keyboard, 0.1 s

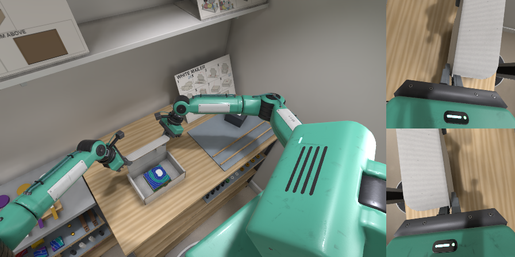R -78 811 575, -37 87 -32, -63 1 77, 6. L -218 811 463, 40 87 30, 63 -2 -78, 6. Base. Camera 1799, 6 77 63, 100 -8 0

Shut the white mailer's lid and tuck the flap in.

R> d1 w1 z33 L> z2
